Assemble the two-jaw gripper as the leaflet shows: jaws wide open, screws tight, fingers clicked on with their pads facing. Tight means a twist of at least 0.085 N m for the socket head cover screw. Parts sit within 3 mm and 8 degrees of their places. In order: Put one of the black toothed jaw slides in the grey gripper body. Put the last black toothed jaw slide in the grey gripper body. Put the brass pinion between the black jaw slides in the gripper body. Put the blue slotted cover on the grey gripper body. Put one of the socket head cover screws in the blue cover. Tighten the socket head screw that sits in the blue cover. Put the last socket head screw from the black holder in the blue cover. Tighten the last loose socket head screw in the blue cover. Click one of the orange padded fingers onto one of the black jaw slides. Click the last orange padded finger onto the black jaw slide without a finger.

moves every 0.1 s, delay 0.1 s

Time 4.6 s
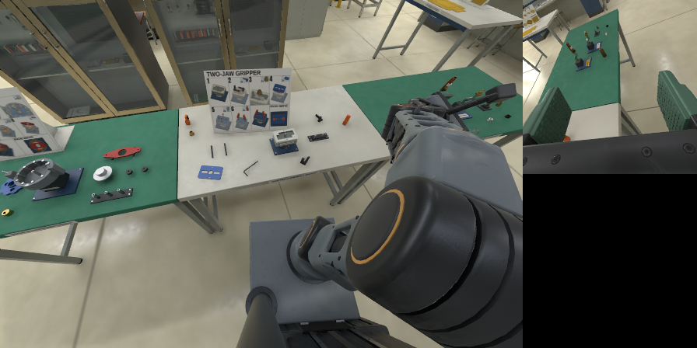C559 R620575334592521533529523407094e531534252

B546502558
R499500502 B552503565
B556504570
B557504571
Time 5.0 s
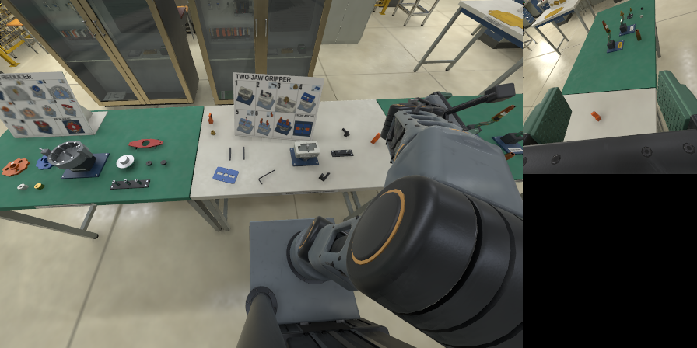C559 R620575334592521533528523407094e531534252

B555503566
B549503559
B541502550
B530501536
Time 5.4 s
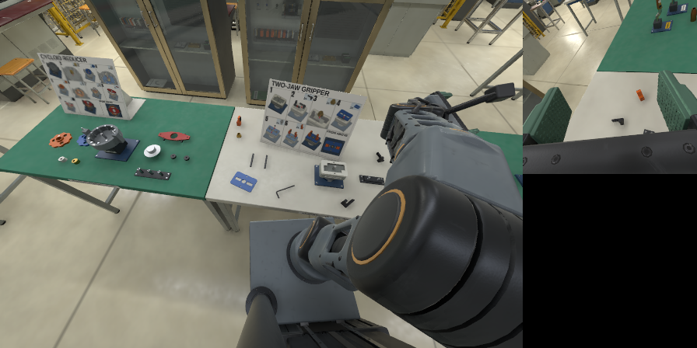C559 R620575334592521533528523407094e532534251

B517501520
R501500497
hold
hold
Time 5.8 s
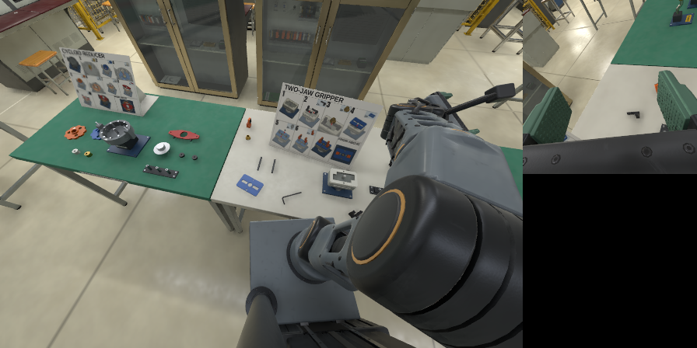C559 R620575334592521533528523407094e531534252

R500500501
hold
hold
R500501500
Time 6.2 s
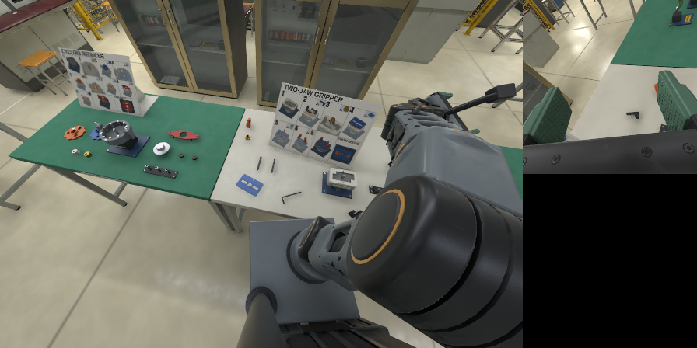C559 R620575334592521533528523407094e531534252

R500507500e500507500
R500516500e500516500
R500523500e500521501
R500525500e501521501
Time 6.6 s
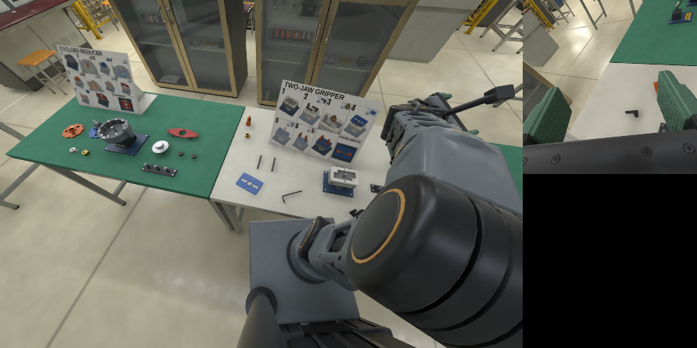C559 R620576334592521533528523407094e532534252

R500524500e501520501
R500520500e500520500
R500513500e499520498
R500505500e499512498
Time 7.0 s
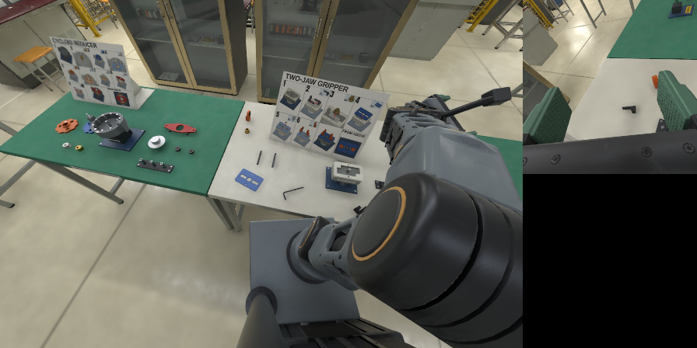C559 R620576334592521533528523407094e531534252

hold
hold
hold
hold
R504506502498501502500
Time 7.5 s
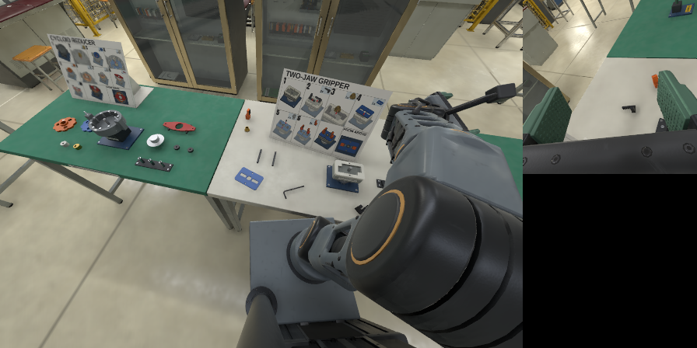C559 R620575334592521533528523407094e531534251

R509515505496502504468
R517528511492502508500
R523540515489503511500
R527548518488504513500
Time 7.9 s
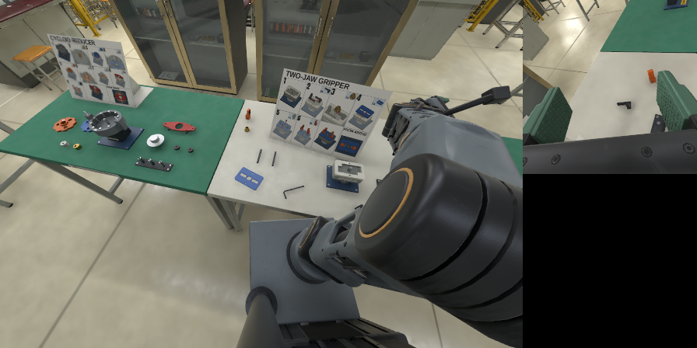C559 R626583337591531528524517404084e539533262

R529553519489504514500
R530554519490503515500
R530554520491503514500
R530554520492503513500
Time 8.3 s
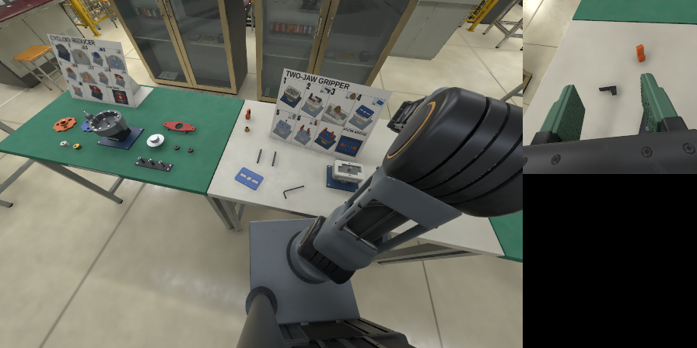C559 R638606345583554516516505401062e555536283

R529554520494502513500
R529553520496501512500
R529552520498501510500
R527549519499500509500
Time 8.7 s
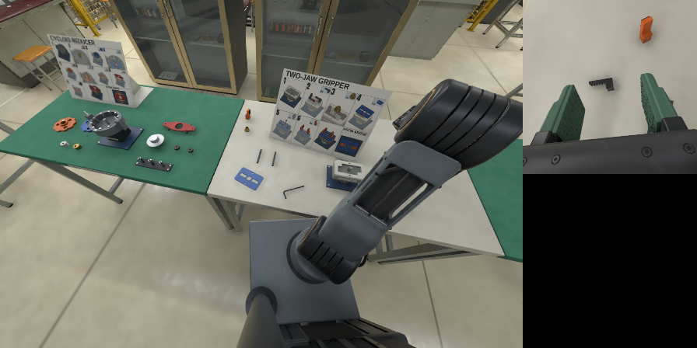C559 R651630354572569509512500401062e572548299

R523544516499500508500
R516532512500500505500
R509520507501500503500
R504508503
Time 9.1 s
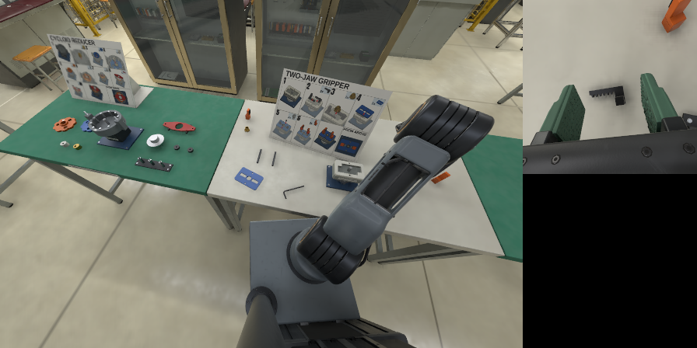C559 R660647360564576507512500401062e581559306

hold
hold
hold
hold
R499505497500499500462
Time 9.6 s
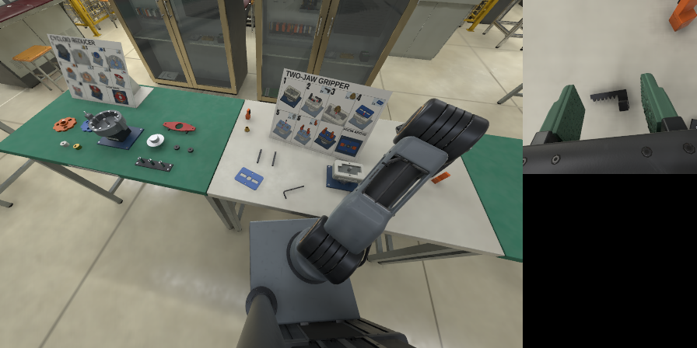C559 R660648361564577508512500401062e581560307

R498511494
R498517493500499500500
R498521494
R499520497
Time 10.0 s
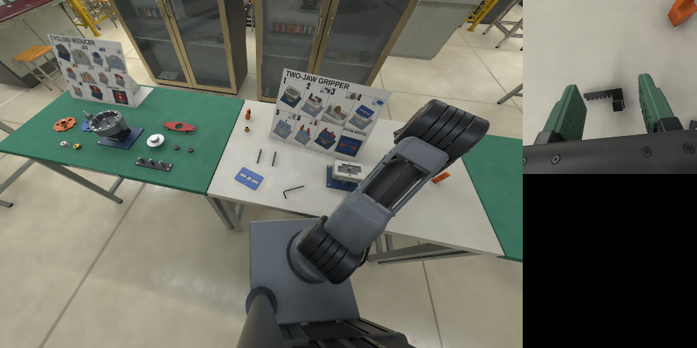C559 R660653358564577509513500401049e583561307

R499515499
R499508500
hold
R500500500
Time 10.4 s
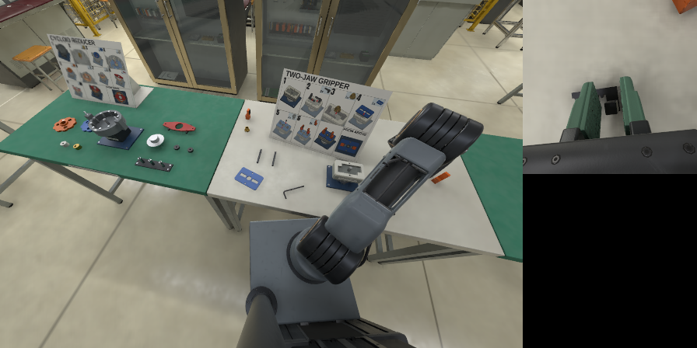C559 R659659358564577509513501401024e584563308

R500500500500499500476
hold
hold
hold
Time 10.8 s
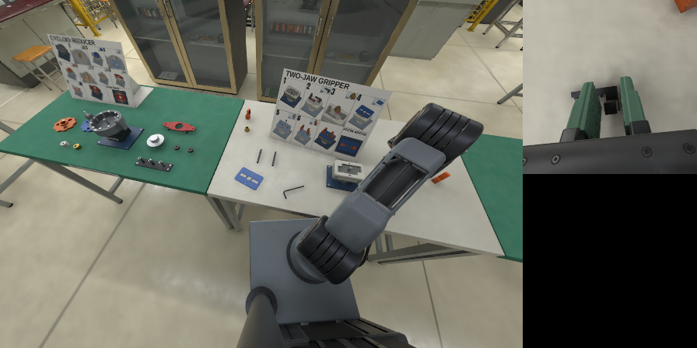C559 R659659358564577510514501401024e584563308

hold
hold
hold
hold
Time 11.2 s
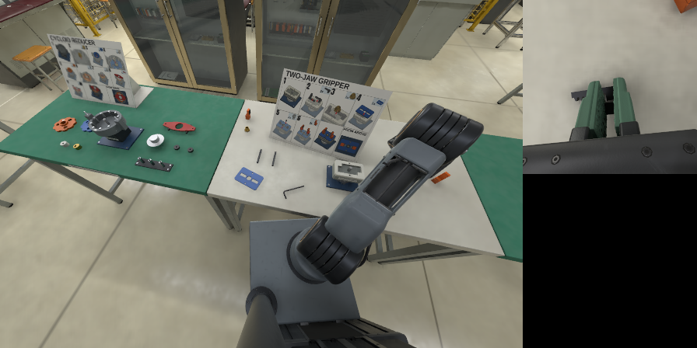C559 R659659358564577509514500401012e584563308

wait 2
R500495500
R501489500
R501482500501501499500
R500477500502500498500
R500480501503500497500
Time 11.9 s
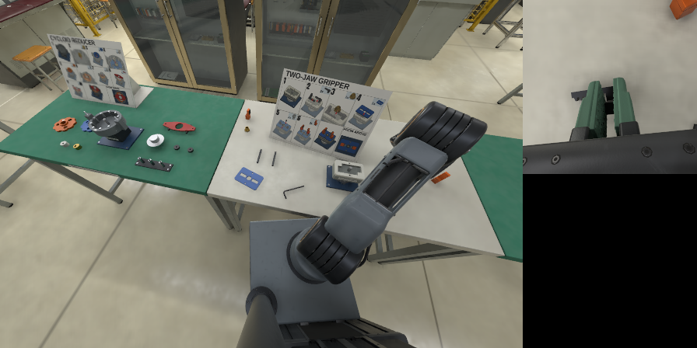C559 R660653358564576510514501401012e582560306

R500487501503500497500
R500495501
hold
R500499500
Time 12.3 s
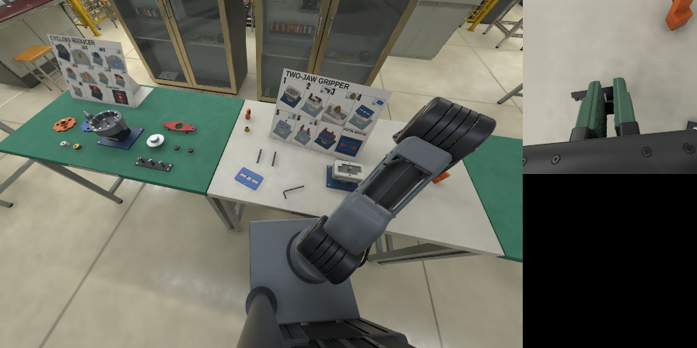C559 R660648358567574512514504401012e581558305

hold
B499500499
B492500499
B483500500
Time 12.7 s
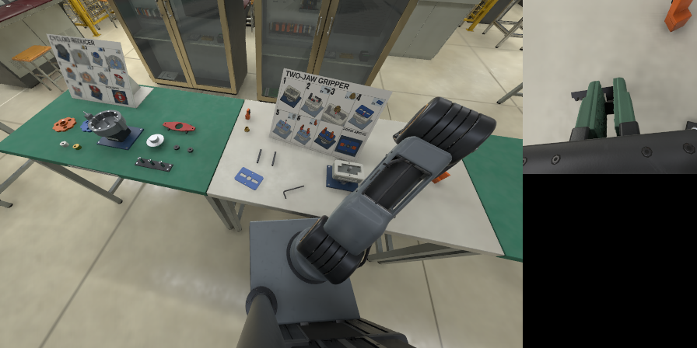C559 R659648358567574512514504401012e581558304

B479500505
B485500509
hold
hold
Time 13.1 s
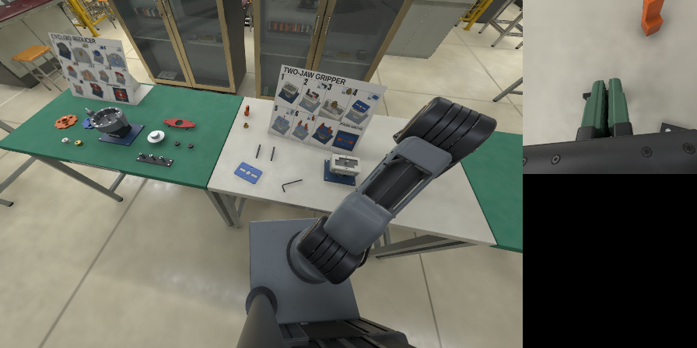C559 R659648358567574513514504401000e581558305

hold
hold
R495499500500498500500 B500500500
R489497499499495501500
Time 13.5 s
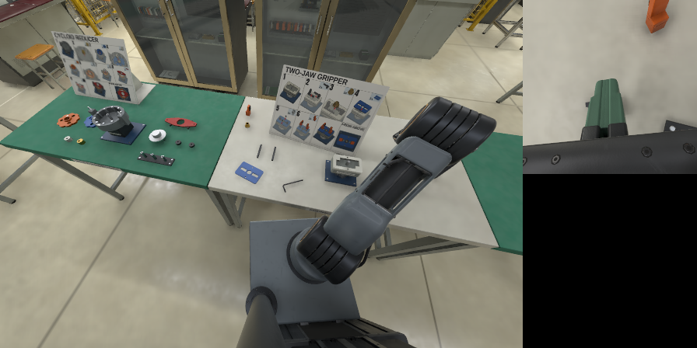C559 R659648358566574513515504401000e580557305

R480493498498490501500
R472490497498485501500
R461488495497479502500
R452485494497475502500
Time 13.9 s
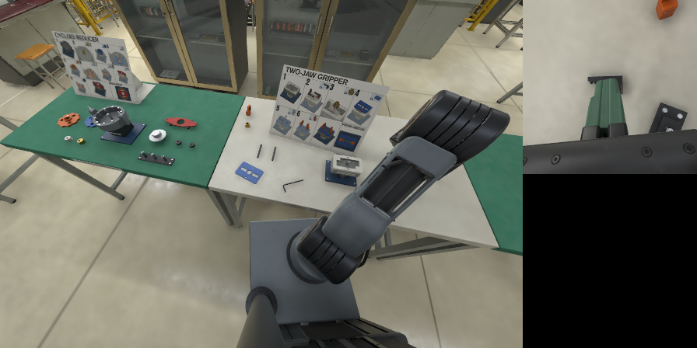C559 R647644357561576524536501407000e574549299

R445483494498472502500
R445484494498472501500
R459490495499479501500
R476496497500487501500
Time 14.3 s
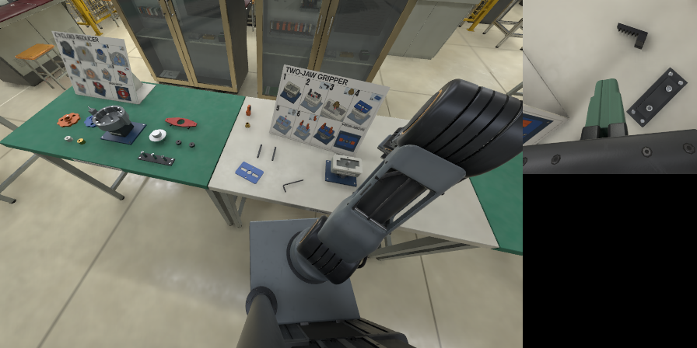C559 R626637354547577543568500426000e562540288

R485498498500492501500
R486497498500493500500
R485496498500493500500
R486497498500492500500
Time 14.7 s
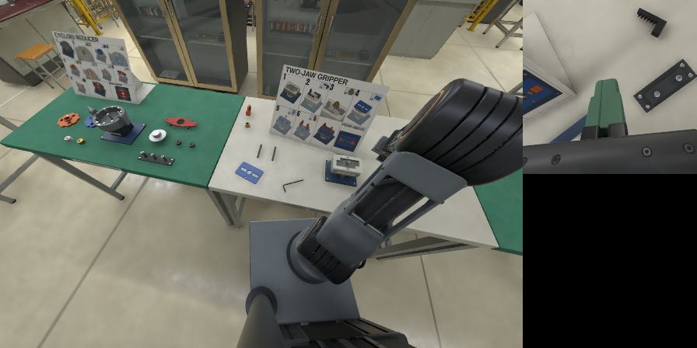C559 R619636353541578548576500435000e559538285

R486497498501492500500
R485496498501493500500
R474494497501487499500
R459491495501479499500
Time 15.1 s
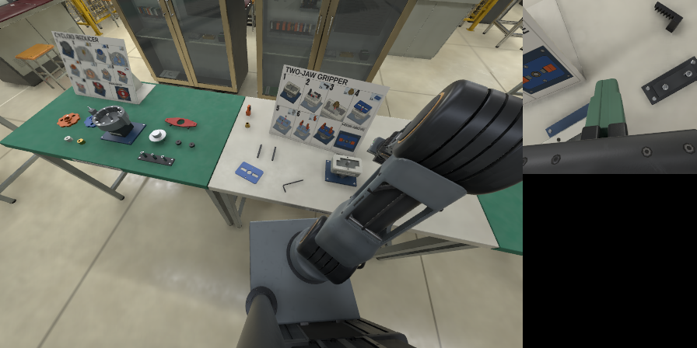C559 R611634352534577554585500447000e554536280

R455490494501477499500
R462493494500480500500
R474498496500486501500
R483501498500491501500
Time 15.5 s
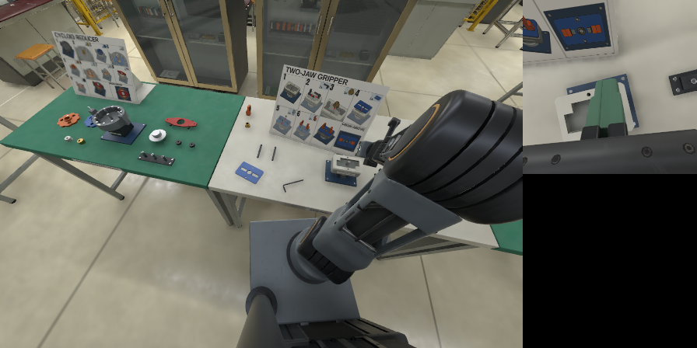C559 R595631350518576562596500473000e547533273

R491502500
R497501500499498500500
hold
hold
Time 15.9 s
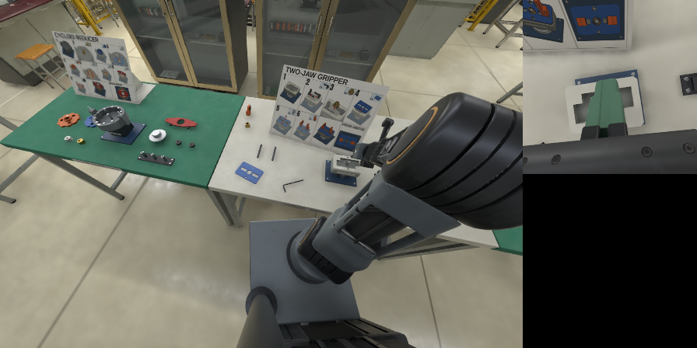C559 R593631350515577562597500477000e547533273

hold
R504501500500503500500
R509502501500506500540
R517503502500510500540
